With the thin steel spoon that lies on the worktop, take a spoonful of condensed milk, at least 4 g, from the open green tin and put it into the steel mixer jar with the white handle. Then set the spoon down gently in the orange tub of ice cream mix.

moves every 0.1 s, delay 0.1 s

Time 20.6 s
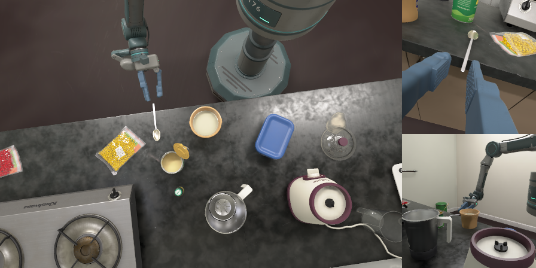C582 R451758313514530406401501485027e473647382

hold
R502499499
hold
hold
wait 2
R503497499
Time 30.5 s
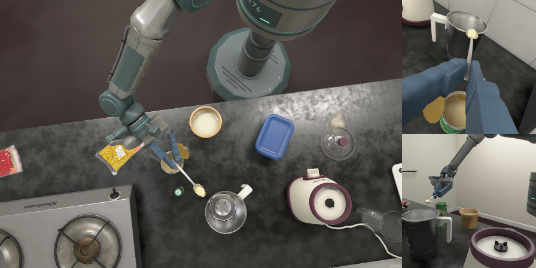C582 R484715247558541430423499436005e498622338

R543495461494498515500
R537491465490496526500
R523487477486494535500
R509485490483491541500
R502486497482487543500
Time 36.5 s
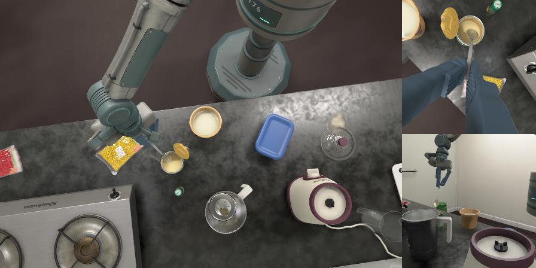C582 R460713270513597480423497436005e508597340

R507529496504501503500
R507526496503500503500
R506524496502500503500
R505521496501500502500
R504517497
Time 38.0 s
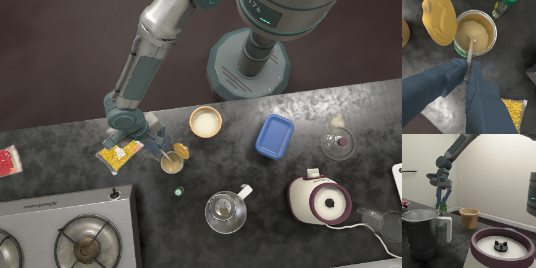C582 R462734268529588463422499437005e498615340

R488502515474500476500
R488507514469500472500
R491501512470501474500
R496487508478501482500
R501472503488500491500
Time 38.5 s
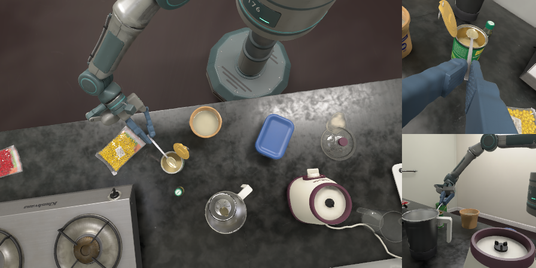C582 R456734275556543430422500437005e483643355

R503461500
R502459500501500500500
R502464501
R502476500
R502489500
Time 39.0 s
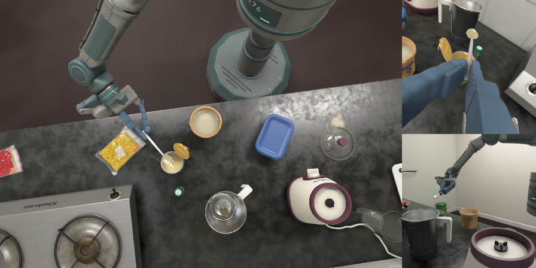C582 R456716275557541428422500438005e484628356

R502497500
hold
hold
hold
hold
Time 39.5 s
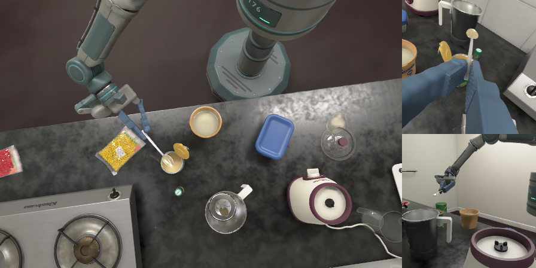C582 R456715275557540429422500437005e484628356

R503499499
hold
hold
hold
R503497499507500507500
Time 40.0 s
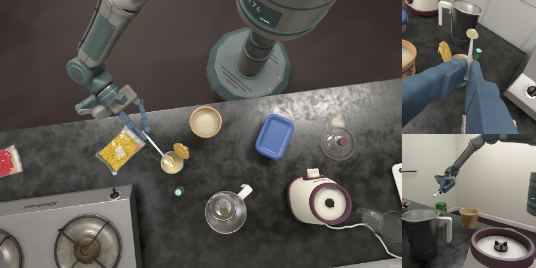C582 R456715275557540429422500437005e484628356

R505496497515500514500
R507494495523499520500
R507495495529499525500
R506493495531499528500
R505493495530499528500
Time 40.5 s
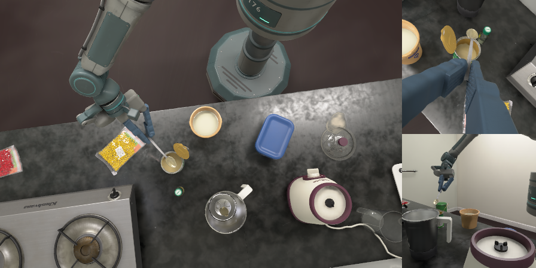C582 R459714272535583457423499437005e498603347

R504500494524500523500
R505509493517500516500
R505518495510500509500
R505522496506500505500
R505524497503500503500
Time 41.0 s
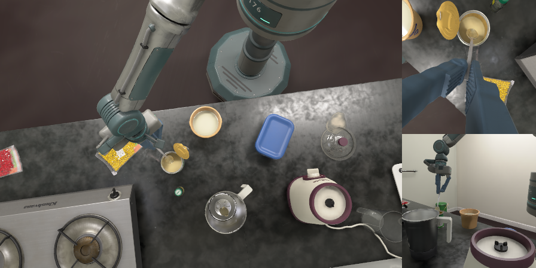C582 R461721269511598484423498436005e508602336

R506522496502500503500
R505518497
R504514498500500500500
R503512499499500499500
R502510499498500499500
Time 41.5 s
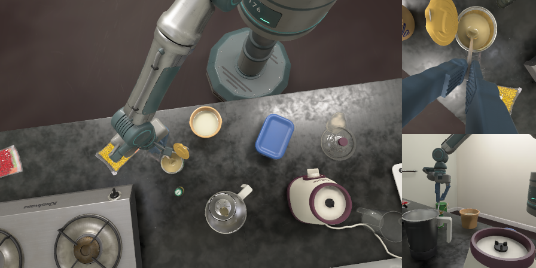C582 R463730267509599486423498436005e509608332

R502508499496500497500
R502507500494500495500
R501505500492500494500
R501503500492500493500
R500500503492500492500
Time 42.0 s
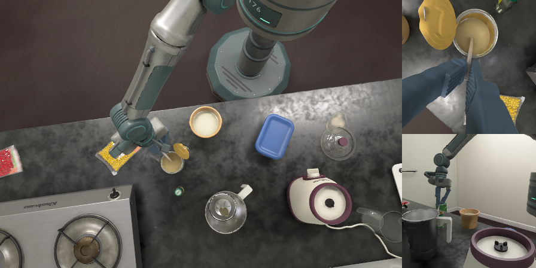C582 R464735266518595475423498436005e504613334

R496497507490500491500
R493496510487500489500
R492497512485500487500
R491499513481500483500
R491502513478500479500
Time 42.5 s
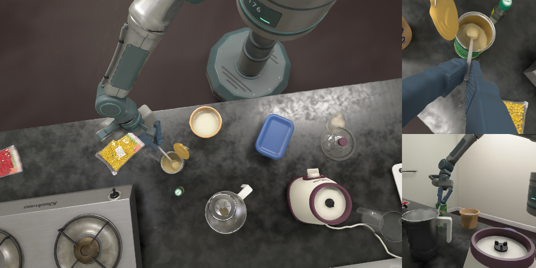C582 R460734271537580453423499436005e493619344

R491503511475500477500
R493500509474500478500
R497490506480501483500
R501479503488501490500
R503468501495500496500
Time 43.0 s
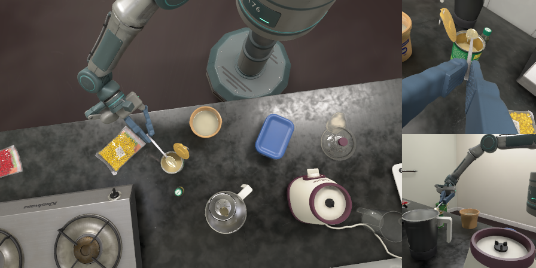C582 R456731275557541429422499437005e483642355

R503462501
R502463500501499501500
R502470500502499501500
R502483500
hold
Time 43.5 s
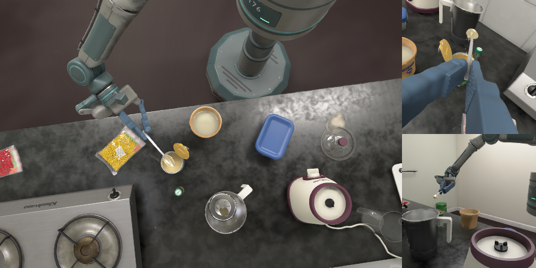C582 R456715275557542429422499437005e484627356

hold
hold
hold
hold
hold
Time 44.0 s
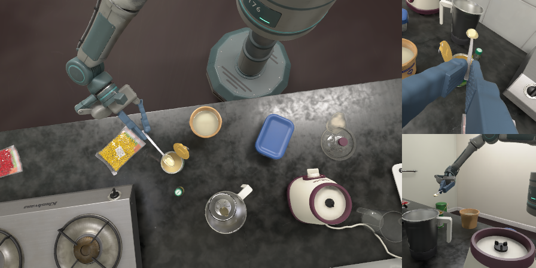C582 R456715275557541429422500437005e484628356

hold
hold
hold
hold
hold
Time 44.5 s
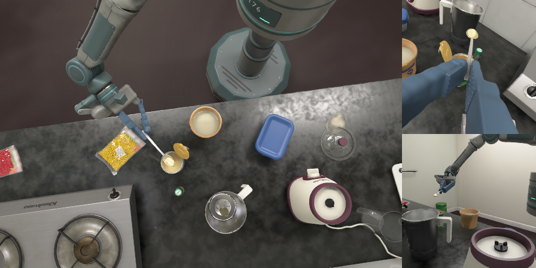C582 R456715275557541429423500437005e484628356

hold
hold
hold
hold
hold
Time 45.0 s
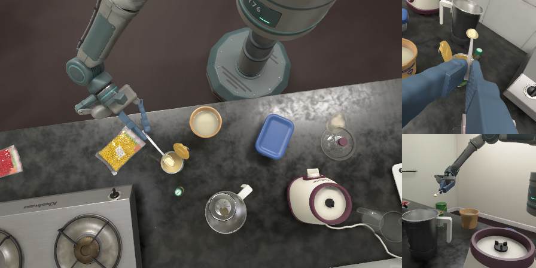C582 R456715275557541429423500437005e484628356

hold
hold
hold
R511498491
R522498481
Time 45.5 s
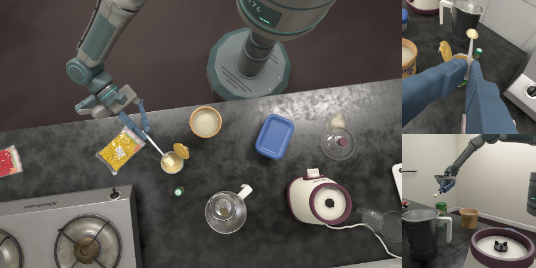C582 R457715274557541429422500437005e484628356

R535499469
R543499462
R546499459
R546498458500499501500
R546498458499499502500
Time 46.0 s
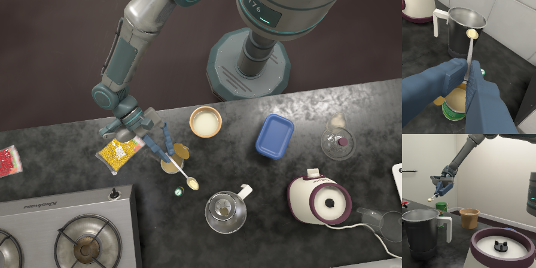C582 R477715255557542430423500437005e492623344

R546498459497499505500
R543494461493498515500
R538491465490496526500
R523487477486494535500
R509486490484491541500
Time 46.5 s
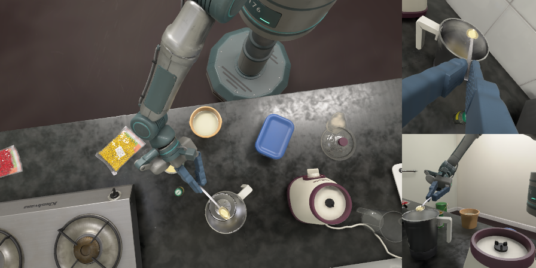C582 R499713232545550426434463435004e511610330

R502486496483487543500
R502488497483484543500
R503490496484481541500
R504490495485481538500
R504492496489484530500
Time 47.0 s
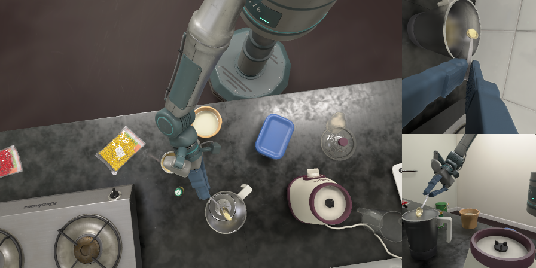C582 R500707229525555420503417444004e519598330

R503494499492488521500
R501496500494491512500
R501497501495494506500
R500499501496496504500
R501499501496496504500
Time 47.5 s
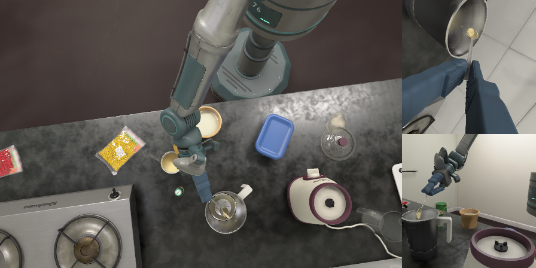C582 R501706228524552418531416455004e520597329

R501498502496496504500
R500498502496496504500
R500499501496496504500
R501499501496496504500
R501498501496496504500
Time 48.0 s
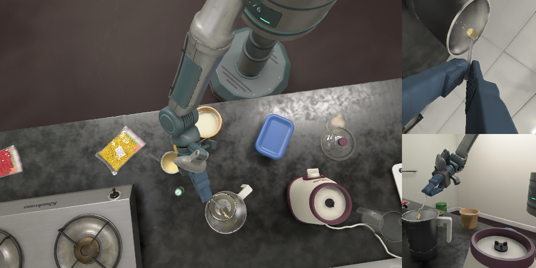C582 R501706228526549417541416464004e518599329

R501498501496496504500
R501498501496496504500
R501499502496497504500
R501499502496496504500
R501499501496496504500
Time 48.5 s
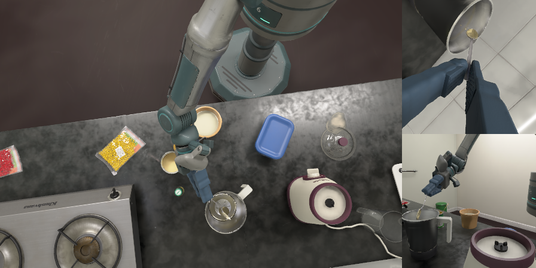C582 R501706228528545415549417472004e518600329

R501499501496496504500
R501498502496496504500
R501498502496496504500
R501498501496496504500
R501499501496496504500
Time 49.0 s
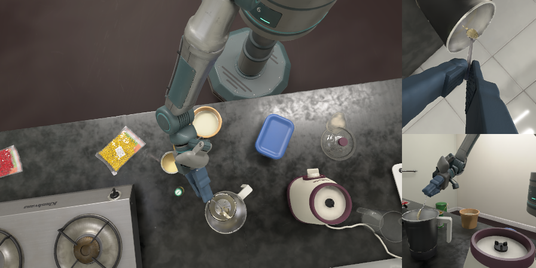C582 R502706228531542415557420482004e516603329

R500499501496497504500
R500499501497498502500
hold
hold
hold
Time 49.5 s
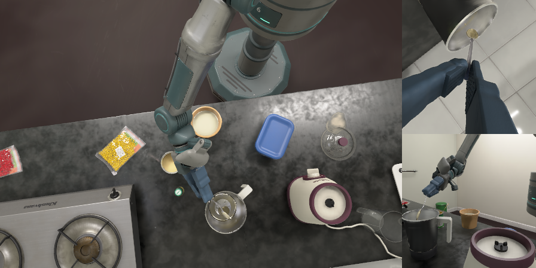C582 R502706228533539414561422488004e515604329

hold
R500498502
R499498503
hold
hold
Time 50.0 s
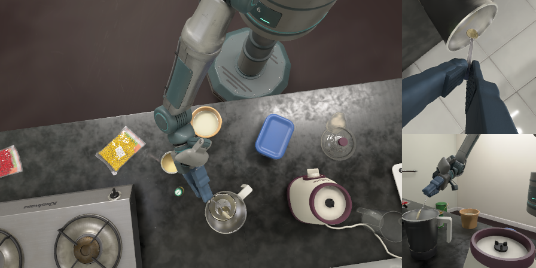C582 R501706229533539414561422488004e515604329

hold
hold
hold
hold
hold
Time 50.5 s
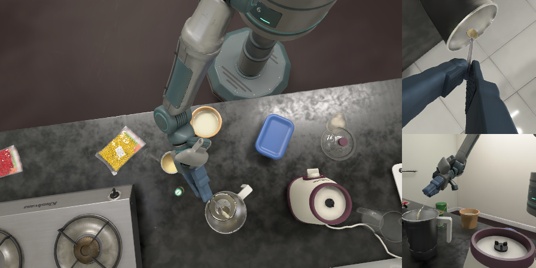C582 R501706229533539414561422488004e515604329

hold
hold
hold
hold
hold
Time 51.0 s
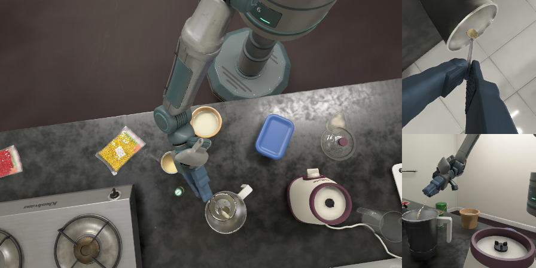C582 R501706229533539414561422488004e515604329

hold
hold
R500496502506506495500
R499494503512512488500
R500491504517517482500
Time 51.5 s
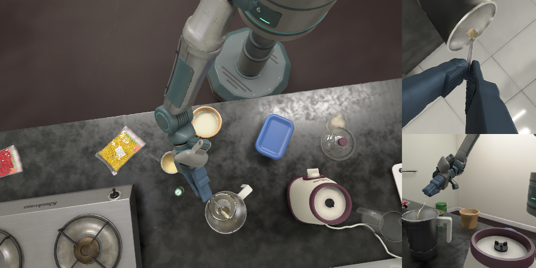C582 R501705229530542415555419480004e516603329

R499491504521521477500
R499490505524523475500
R499490507524523476500
R496491518523522478500
R493492532523520481500
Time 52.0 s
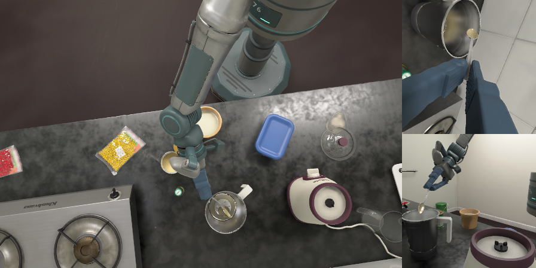C582 R501701232522563426502424435004e523591332

R489494548522516486500
R486496560520512490500
R485497565519511492500
R485498566519511493500
R486498566519511494500
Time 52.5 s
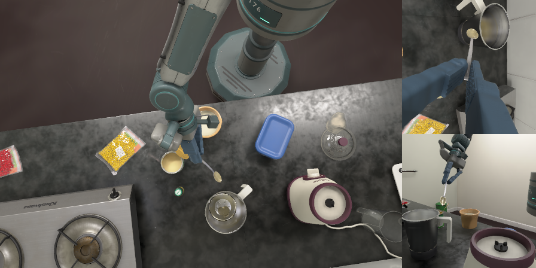C582 R494699263521584450465458416004e523575346

R487498566518512495500
R487500565518512495500
R487504562518512496500
R489513553516512497500
R492522542514511497500
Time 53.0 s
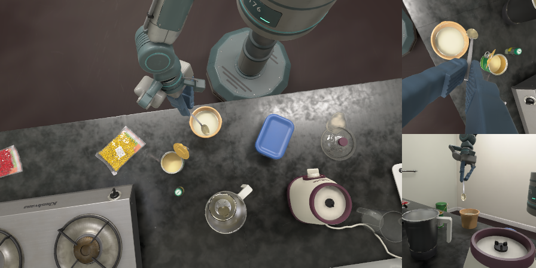C582 R487701296519594472443488419004e520569356

R496526526511508498500
R499523512507505499500
R502513504
hold
R502499502
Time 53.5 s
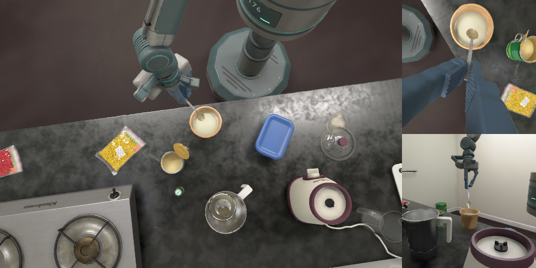C582 R485711303519596481436498423004e517573354

hold
hold
hold
hold
R501499500
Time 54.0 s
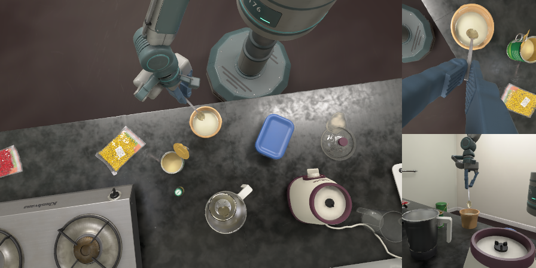C582 R485711303520596481436498423004e517573354

hold
hold
hold
R503509499
R505519498
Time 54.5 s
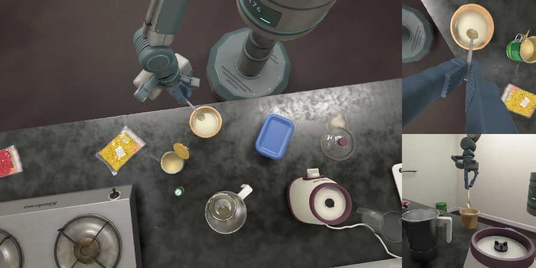C582 R486712302520596481436498423004e516574353

R506525497
R507525496499501499500
R507526496
R506526497
R506523497
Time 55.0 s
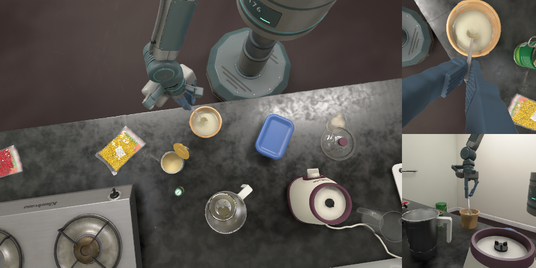C582 R489726300521596481436499423004e513582348

R505519497
R503513499499500499500
R502508500
R502505501
R502505501499500500512
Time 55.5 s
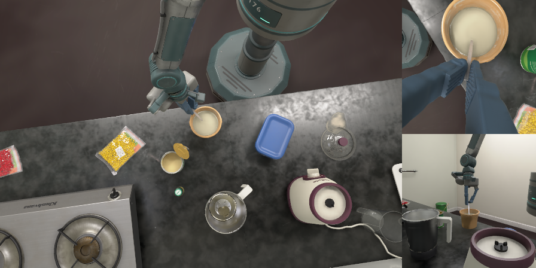C582 R490734299522595480436498423004e510589344

hold
R501500500
hold
hold
hold
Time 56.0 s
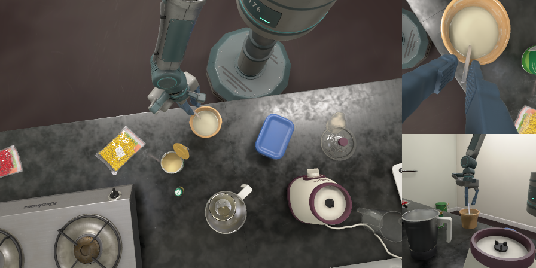C582 R490736299522595479436498423018e509590343

hold
R497491501500500500505
R494482502500500500538
R493470504
R494461505500500500536
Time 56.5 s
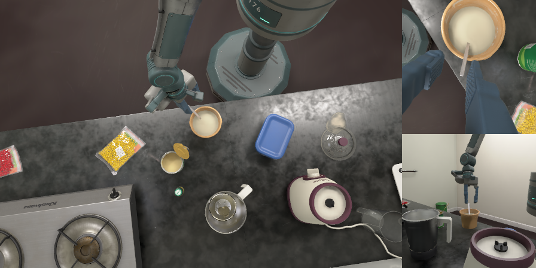C582 R489731299522595479436498423049e510588345

R496455505
R497456504501500500520
R498465503
R499476502
R500488501500500499500
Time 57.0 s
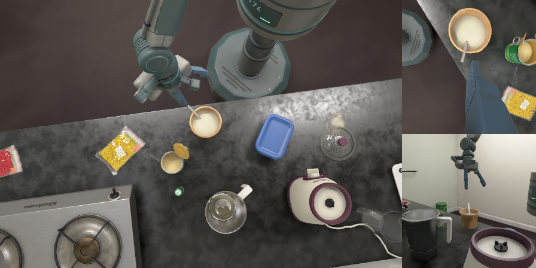C582 R486709301522596480436498423090e517573354

hold
hold
hold
R501499501
hold
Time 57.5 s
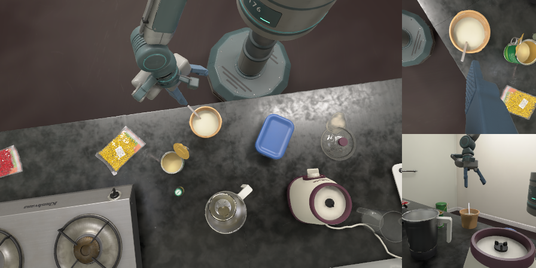C582 R486708301522595480436499423090e517573354

hold
hold
hold
hold
hold
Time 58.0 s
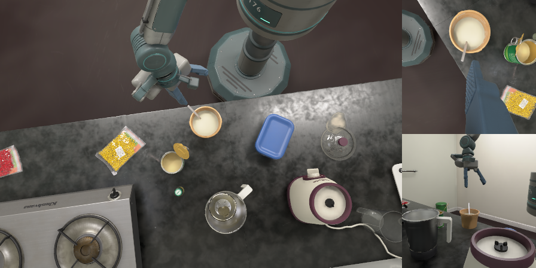C582 R486708301522595480436499423090e517573354

hold
hold
hold
hold
hold
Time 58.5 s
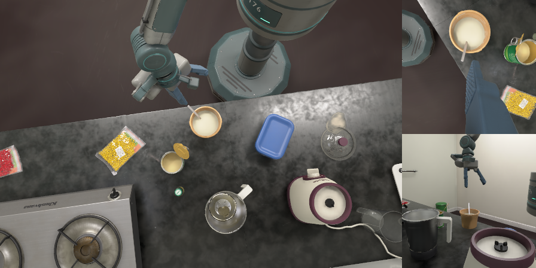C582 R486708301522595480436499423090e517573354

done
